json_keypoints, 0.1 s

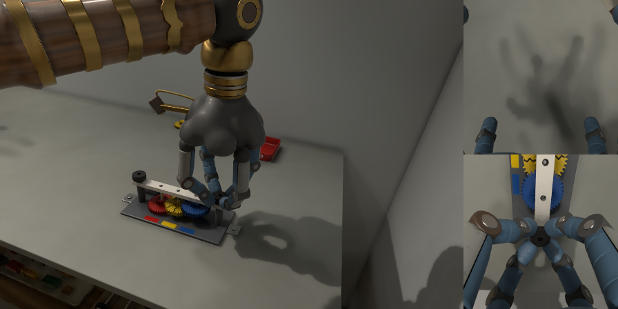R 501 -666 74, 0 0 -100, 74 -67 0, 18, tips 0 -19 178, 19 1 178, -1 19 178, -20 0 175. L 516 75 135, -13 -71 -69, -94 -12 31, 195, tips 0 110 179, 110 0 179, 0 -110 179, -110 0 179. Base. Camera 142 -796 374, 82 26 -50, 34 -94 6
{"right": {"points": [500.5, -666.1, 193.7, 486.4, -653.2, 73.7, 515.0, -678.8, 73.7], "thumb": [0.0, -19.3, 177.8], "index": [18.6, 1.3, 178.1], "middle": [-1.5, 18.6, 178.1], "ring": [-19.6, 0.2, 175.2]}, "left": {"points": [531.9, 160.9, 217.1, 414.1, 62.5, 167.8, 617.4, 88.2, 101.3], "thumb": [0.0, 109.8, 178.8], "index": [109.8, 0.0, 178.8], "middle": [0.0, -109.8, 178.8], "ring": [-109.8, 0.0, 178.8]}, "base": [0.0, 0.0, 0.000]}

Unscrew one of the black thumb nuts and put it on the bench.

{"right": {"points": [500.2, -666.0, 195.2, 488.8, -662.3, 75.2, 511.4, -669.3, 75.2], "thumb": [0.0, -1.9, 167.3], "index": [-8.4, -0.5, 160.9], "middle": [1.8, -8.4, 160.6], "ring": [-0.2, 0.3, 163.7]}, "left": {"points": [531.5, 161.2, 217.1, 413.8, 62.7, 167.7, 617.1, 88.5, 101.4]}, "base": [-0.1, -0.1, 0.000]}
